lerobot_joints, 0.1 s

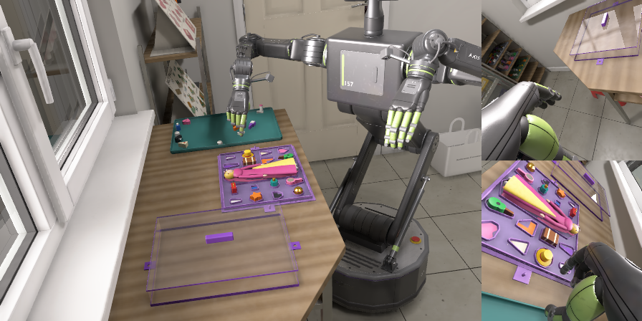R joints 110 93 -111 131 79 -54 7, 380 -320 80, 6 -8 -99, 84 54 1, 33, tips 15 14 124, 15 80 125, 6 44 74, -10 40 66, -21 39 59. L joints 102 67 -72 116 79 -89 47, 454 288 242, 0 0 -100, -100 0 0, 96, tips 15 12 123, 21 -106 124, 4 -106 125, -13 -107 122, -28 -104 102. Torso joints 302. Base. Camera 1428 668 762, -62 -61 -49, -65 75 -11
{"right_j1.pos": 110.3, "right_j2.pos": 93.1, "right_j3.pos": -110.7, "right_j4.pos": 130.9, "right_j5.pos": 78.7, "right_j6.pos": -53.7, "right_j7.pos": 7.0, "right_grip.pos": 34, "right_thumb_x.pos": 14.6, "right_thumb_y.pos": 14.1, "right_thumb_z.pos": 124.1, "right_index_x.pos": 14.7, "right_index_y.pos": 79.9, "right_index_z.pos": 125.1, "right_middle_x.pos": 6.0, "right_middle_y.pos": 43.7, "right_middle_z.pos": 74.2, "right_ring_x.pos": -9.6, "right_ring_y.pos": 39.7, "right_ring_z.pos": 65.5, "right_little_x.pos": -21.1, "right_little_y.pos": 38.9, "right_little_z.pos": 59.4, "left_j1.pos": 102.1, "left_j2.pos": 67.5, "left_j3.pos": -72.2, "left_j4.pos": 116.1, "left_j5.pos": 79.4, "left_j6.pos": -89.4, "left_j7.pos": 47.2, "left_grip.pos": 100, "left_thumb_x.pos": 15.1, "left_thumb_y.pos": 12.0, "left_thumb_z.pos": 123.1, "left_index_x.pos": 21.1, "left_index_y.pos": -105.7, "left_index_z.pos": 124.2, "left_middle_x.pos": 4.0, "left_middle_y.pos": -106.2, "left_middle_z.pos": 125.3, "left_ring_x.pos": -12.5, "left_ring_y.pos": -106.9, "left_ring_z.pos": 121.5, "left_little_x.pos": -28.1, "left_little_y.pos": -104.4, "left_little_z.pos": 102.2, "t1.pos": 301.7, "forward.pos": 0.0, "left.pos": 0.0, "turn_left.pos": 0.0}

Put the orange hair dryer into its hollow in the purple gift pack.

{"right_j1.pos": 109.8, "right_j2.pos": 104.5, "right_j3.pos": -107.4, "right_j4.pos": 132.3, "right_j5.pos": 79.7, "right_j6.pos": -58.1, "right_j7.pos": 6.6, "right_grip.pos": 34, "right_thumb_x.pos": 14.6, "right_thumb_y.pos": 13.9, "right_thumb_z.pos": 124.1, "right_index_x.pos": 14.7, "right_index_y.pos": 79.5, "right_index_z.pos": 125.1, "right_middle_x.pos": 6.2, "right_middle_y.pos": 43.9, "right_middle_z.pos": 73.4, "right_ring_x.pos": -9.7, "right_ring_y.pos": 39.9, "right_ring_z.pos": 65.1, "right_little_x.pos": -21.1, "right_little_y.pos": 39.5, "right_little_z.pos": 58.6, "left_j1.pos": 102.1, "left_j2.pos": 67.5, "left_j3.pos": -72.2, "left_j4.pos": 116.2, "left_j5.pos": 79.4, "left_j6.pos": -89.4, "left_j7.pos": 47.2, "left_grip.pos": 100, "left_thumb_x.pos": 15.1, "left_thumb_y.pos": 12.0, "left_thumb_z.pos": 123.1, "left_index_x.pos": 21.1, "left_index_y.pos": -105.7, "left_index_z.pos": 124.2, "left_middle_x.pos": 4.0, "left_middle_y.pos": -106.2, "left_middle_z.pos": 125.3, "left_ring_x.pos": -12.5, "left_ring_y.pos": -106.9, "left_ring_z.pos": 121.5, "left_little_x.pos": -28.1, "left_little_y.pos": -104.4, "left_little_z.pos": 102.2, "t1.pos": 301.7, "forward.pos": 0.0, "left.pos": 0.3, "turn_left.pos": 0.0}
